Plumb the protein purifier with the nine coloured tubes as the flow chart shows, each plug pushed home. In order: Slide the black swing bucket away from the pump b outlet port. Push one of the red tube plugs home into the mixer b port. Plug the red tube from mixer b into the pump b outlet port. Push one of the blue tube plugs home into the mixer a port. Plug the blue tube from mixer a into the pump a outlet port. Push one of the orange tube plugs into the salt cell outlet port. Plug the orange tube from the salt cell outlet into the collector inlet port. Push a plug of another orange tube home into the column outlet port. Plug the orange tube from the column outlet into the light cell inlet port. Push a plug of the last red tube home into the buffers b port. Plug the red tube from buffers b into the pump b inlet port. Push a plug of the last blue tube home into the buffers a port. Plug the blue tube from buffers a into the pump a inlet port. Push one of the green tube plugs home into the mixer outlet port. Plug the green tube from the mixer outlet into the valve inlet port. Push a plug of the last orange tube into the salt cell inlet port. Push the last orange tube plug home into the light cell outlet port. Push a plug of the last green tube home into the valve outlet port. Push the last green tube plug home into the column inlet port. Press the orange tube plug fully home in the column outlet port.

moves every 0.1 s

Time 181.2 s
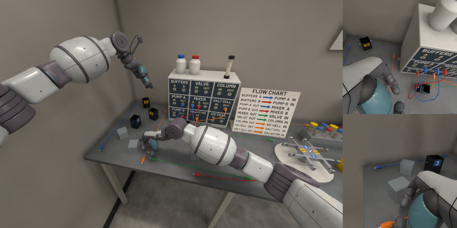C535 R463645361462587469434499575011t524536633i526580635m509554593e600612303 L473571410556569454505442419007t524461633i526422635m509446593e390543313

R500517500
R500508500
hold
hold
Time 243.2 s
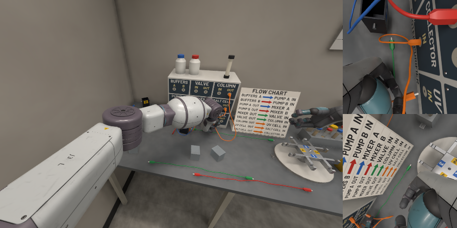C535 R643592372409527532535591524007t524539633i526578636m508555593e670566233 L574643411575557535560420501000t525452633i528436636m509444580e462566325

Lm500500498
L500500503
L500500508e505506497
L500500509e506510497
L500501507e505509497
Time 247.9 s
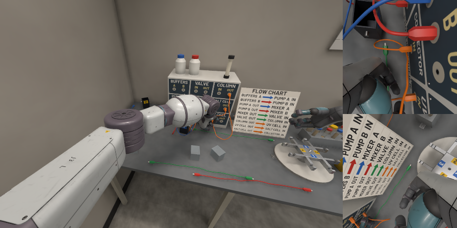C535 R643592372409527532535591524007t524539633i526578636m508555593e670566233 L571641416575557535560420501007t524461633i526422635m509445592e463569325

L485488494
L481487484
L478484475498496502500
L478480470495492504500
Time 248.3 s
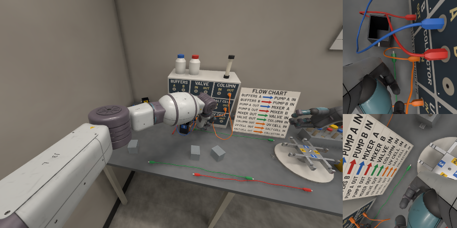C535 R643592372409527532535591524007t524539633i526578636m508555593e670566233 L563635411573558536561421504007t524461633i526422635m509445593e451565326

L482478468493489506500
L486478468492486508500
L490477469491485509500
L492477469490485509500
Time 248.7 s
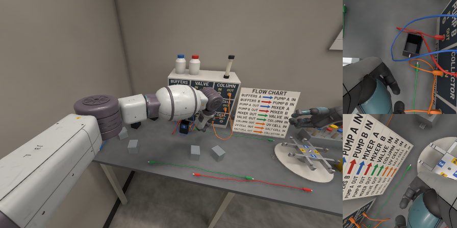C535 R643592372409527532535591524007t524539633i526578636m508555593e670566233 L556626398559568543566428524007t524461633i526422635m509445593e445557328

L492478468490485508500
L492479468491485508500
L491482467491485509500
L491484466490485509500
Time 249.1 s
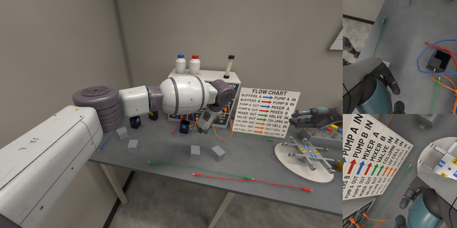C535 R643592372409527532535591524007t524539633i526578636m508555593e670566233 L551617384541579545565440546007t524461633i526422635m509445593e448550328

L490488465490485508500
L488492465491485508500
L486496466491485509500
L486499466490485509500e504492500
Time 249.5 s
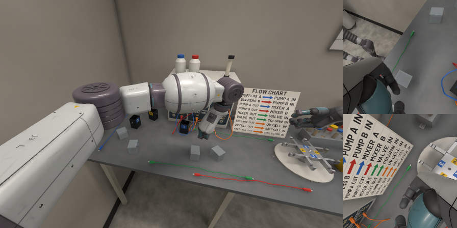C535 R643592372409527532535591524007t524539633i526578636m508555593e670566233 L546614371524587543560452564007t524461633i526422635m509445593e449548328

L487503466490484509500e503487500
L487506466491484509500e502491500
L488510465490485508500e502493500
L490512467490485508500e504494500
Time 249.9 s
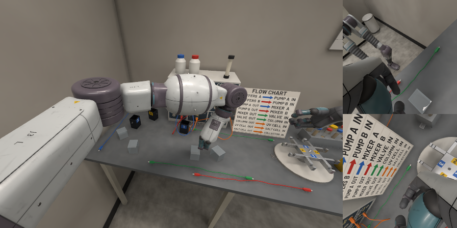C535 R643592372409527532535591524007t524539633i526578636m508555593e670566233 L539616354502594533546470584007t524461633i526422635m509445593e449544328

L494517468491484508500e507505500
L498522469491484508500e509519500
L502525472490484508500e512531499
L504528476490485508500e513534497
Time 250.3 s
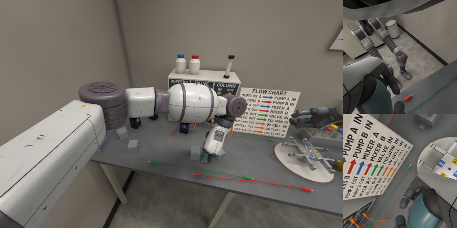C535 R643592372409527532535591524007t524539633i526578636m508555593e670566233 L537624341485597520528485595007t524461633i526422635m509445593e452550328

L505532480491485508500
L505534484492485508500e512537494
L503534489494489505500e508543493
L501531495496494503500e505534493
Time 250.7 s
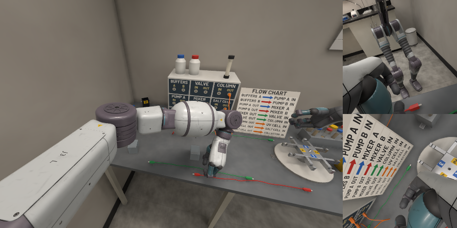C535 R643592372409527532535591524007t524539633i526578636m508555593e670566233 L538637333472596505510498599007t524461633i526422635m509445593e457566326

L500524500
L500520500
L500511500
hold
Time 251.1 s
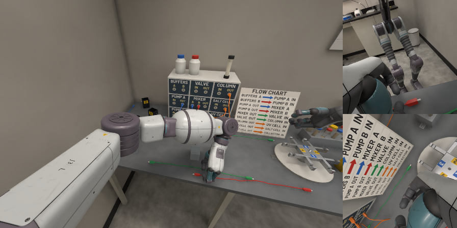C535 R643592372409527532535591524007t524539633i526578636m508555593e670566233 L538647333471596502507500600007t524461633i526422635m509445593e459572324

hold
hold
R500499500 L500501500
R500496500
R500492500e498502501 L500501499e502497497
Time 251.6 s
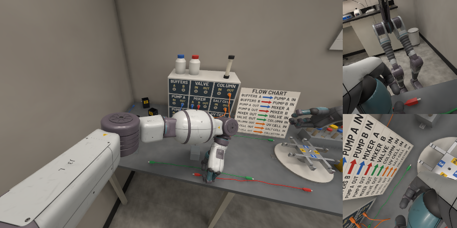C535 R643591372409527532535591524007t524539633i526578636m508555593e670566233 L538648333471596502507500600007t524461633i526422635m509445593e459572324

R500488500e497501502 Le503493495
R499484500e497495502 L501501500e505490494
R499484500500500500500e497492501 Le506490493
R500480501501500500500e497489501 Le507488491
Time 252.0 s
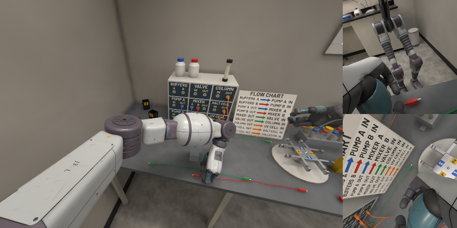C535 R643591374409527532535591524007t524539633i526578636m508555593e669570236 L538653335471596502507500600007t524461633i526422635m509445593e461574324

R500479500e497487502 L500501500e507486490
R499479500e496486502 Le508486489
R499479500e496486502 Le509486487
R500479500e495486502 Le511485486
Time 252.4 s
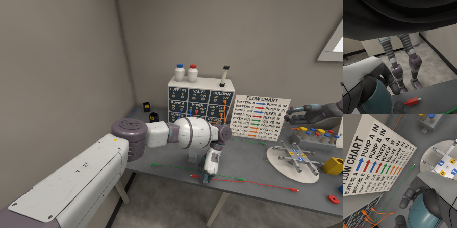C535 R642592380409526532535590525007t524539633i526578636m508555593e667576242 L538665340471596502507500600007t524461633i526422635m509445593e464580325

R500482500e495487502 Le512485485
R500485500e495489502 L500500500e511486485
R500488500e495492502 Le511488486
R499491500e495495503 L500499500e509491488
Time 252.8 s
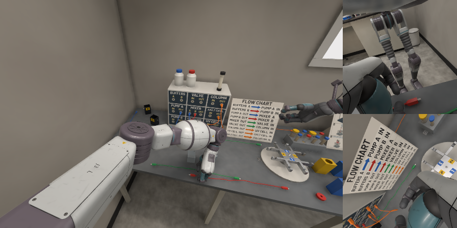C535 R642595387409526532535590525007t524539633i526578636m508555593e664582250 L537675347471596502507500600007t524461633i526422635m509445593e469584326

R499495500499500500500e495498503 Le506493492
Re497499503 L500499501
R500501500
hold
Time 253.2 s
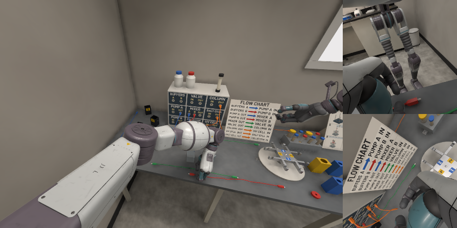C535 R641598390409526532535591524007t524539633i526578636m508555593e662584254 L537678350471596502507500600007t524461633i526422635m509445593e471585326

R500500500
L500498501
hold
L499501500500499500500
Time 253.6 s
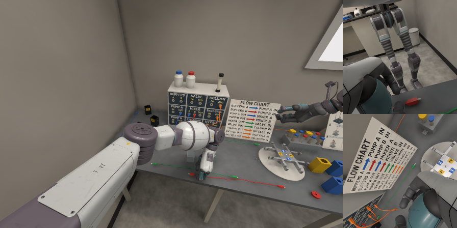C535 R641598390409526532535591524007t524539633i526578636m508555593e662585254 L537678350471596502507500600007t524461633i526422635m509445593e471585326

L495508502501496500500e492511498
L492516503501494500500e489520495
L493518502e494520493
L497513501e499514494
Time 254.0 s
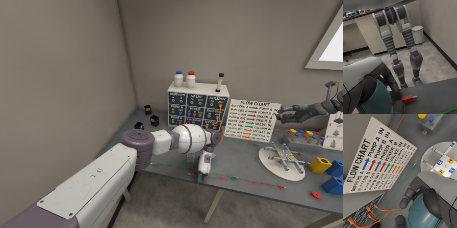C535 R641598389409526532535591524007t524539633i526578636m508555593e662584254 L535683350471596501501500600007t524461633i526422635m509445593e469592324

L500508500e501510495
L501506500e501508496
L501503500e500504497
L500503500
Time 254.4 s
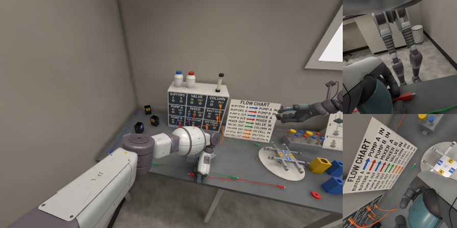C535 R641598389409526532535591524007t524539633i526578636m508555593e662584254 L534686351471596501501499600006t525460633i526422635m509445593e469595323

Lt499499500i500502500
Lt499496501i501504501
hold
Li500504501
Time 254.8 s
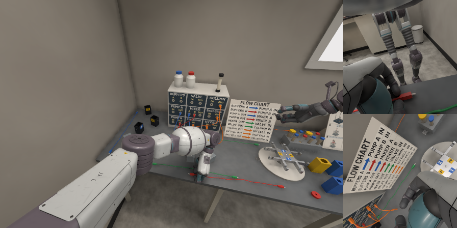C535 R641598389409526532535591524007t524539633i526578636m508555593e662584254 L534686351471596501501499600002t525458633i527425635m509445593e469595323

Lt499498500i500505500
Lt499498500i500505500
Lt499497500i500505500
Li500504501
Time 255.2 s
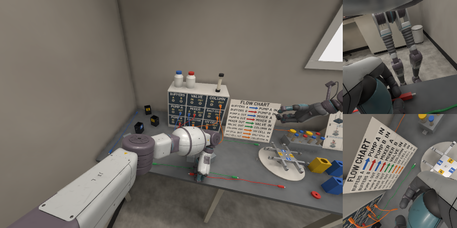C535 R641598389409526532535591524007t524539633i526578636m508555593e662584254 L534686351471596501501499600000t525456632i527430635m509445593e469595323

Lt499502501i500499500
Lt501492496i502509495m500500498
Lt502483491i504517489m500501496
Lt503477488i504521486
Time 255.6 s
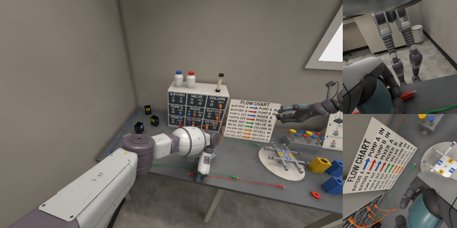C535 R641598389409526532535591524007t524539633i526578636m508555593e662584254 L534686351471596501501499600000t525453631i528436633m509446591e469595322

L500500499i504518488m500500496
L500496499t502482491i503515491m500500496
L500491499t502485493i503514493m500500496
L500484500t501487494i502512494m500500496
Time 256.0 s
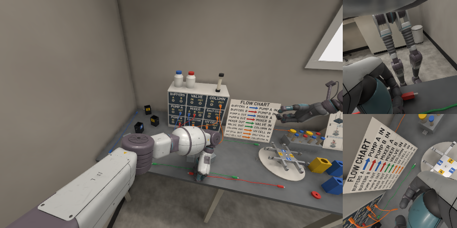C535 R641597389409526532535591524007t524539633i526578636m508555593e662584254 L534684351471596501501499600000t525451632i528436634m509446586e468594323

L499480500t501490495i502510495m500500496
L500476500t501492497i502507497m500500496
L500476500t501495498i501506498m500499497
L500485500t500497499i500503499m500499500
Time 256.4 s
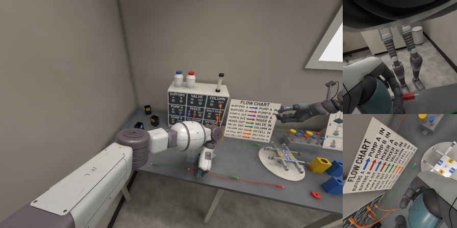C535 R641597389409526532535591524007t524539633i526578636m508555593e662584254 L534675351471596502501499600000t525451633i529436635m509446581e465590325

Lm500500503
L500500500m500500504
Lm500500504
Lm500500503
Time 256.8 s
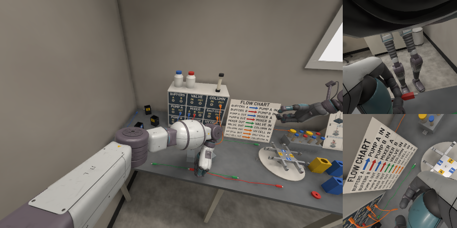C535 R641598389409526532535591524007t524539633i526578636m508555593e662584254 L534673351471596501501499600000t524452633i528435636m509445585e464589326

L499496500
L497480500502499500500
L493462500504499500500
L485452499508498500500
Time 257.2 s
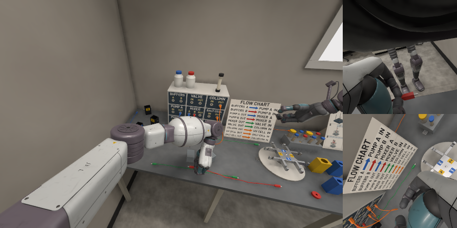C535 R641597389409526532535591524007t524539633i526578636m508555593e662584254 L533665351471596504501496600000t524452633i528435636m509445587e459585328

L477451497511498500500m500500501
L473451497514497500500
L472452498515497500500
L472452498515497501500m500500501
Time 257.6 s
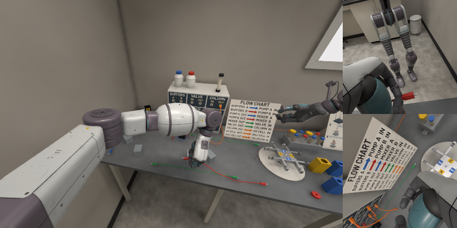C535 R642597389409526532535591524007t524539633i526578636m508555593e663584254 L523644351470593522497476597000t524452633i528435636m509446587e439571332

L473452497516497502500
L473453497517498503500m500500501
L473453498517498504500
L473453499517498504500
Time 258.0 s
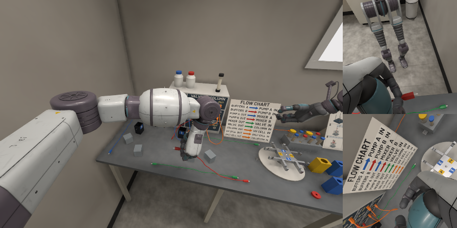C535 R641598389409526532535591524007t524539633i526578636m508555593e662584254 L511624351467583544496452587000t524452633i528435636m509446588e424555332

L472454500517499504500
L471455502516500505500
L471456506516500506500e481460493
L472458511516500506500e485441490
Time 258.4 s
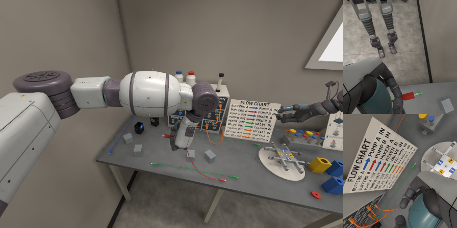C535 R641598389409526532535591524007t524539633i526578636m508555593e662584254 L499603353462567563499431573000t524452633i528435636m509446588e414539330

L471460516515501506500e488428486
L470463522514502507500e487442484
L470467528513503507500e484466486
L471472534512504507500e484479488
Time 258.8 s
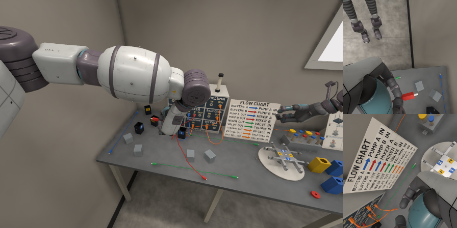C535 R641598390409526532535591525007t524539633i526578636m508555593e662585254 L485586363459548577509417556000t524452633i528435636m509446588e408515324

L471479540510505507500e485486490
L474484545510507507500e488490492
L476490547508508507500e488493493
L479496549507509507500
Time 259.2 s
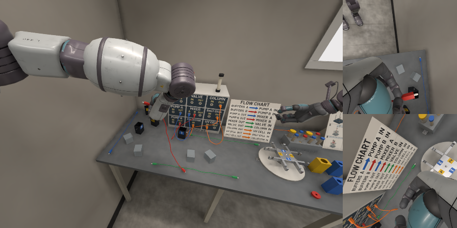C535 R641598389409527532535591524007t524539633i526578636m508555593e663584254 L474579381462533587522412543000t524452633i528435636m509446588e402510320

L481499552506510506500
L482505553504512506500
L484508554503514506500
L487510554501515505500
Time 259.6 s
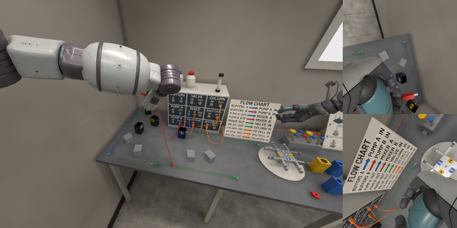C535 R641598390409526532535591524007t524539633i526578636m508555593e662584254 L467578401472525593534412534000t524452633i528435636m509446588e398512319

L491512553500517504500
L497515551498518503500
L504520548497519502500
L514524541496520501500
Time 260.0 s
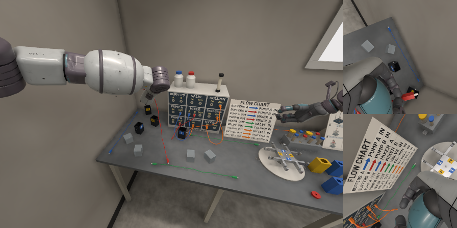C535 R641598390409527532535591524007t524539633i526578636m508555593e662584254 L465584423493525597546415525000t524452633i528435636m509446588e397519320

L522526531495520500500
L528526519495520499500
L530525510495520498500e503513504
L531524503494519498500
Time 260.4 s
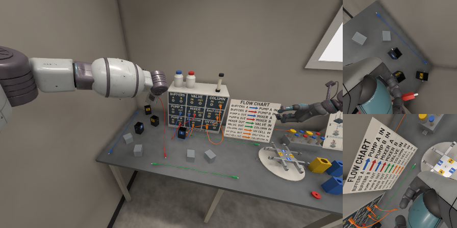C535 R641598389409527532535591524007t524539633i526578636m508555593e662584254 L477595435524533592552416516000t524452633i528435636m509446588e399525322

L530522499493519497500
L530522497493519496500
L529520496493519496500
L528520496493519495500
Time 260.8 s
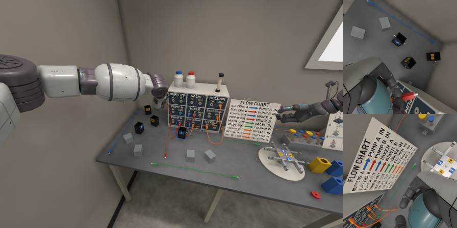C535 R641598390409526532535591524007t524539633i526578636m508555593e662584254 L491604434548540578552416511000t524452633i528435636m509446588e399531324

L527519497493518494500
L527519497493518494500
L527518497493518494500e506520504
L526518498493518493500
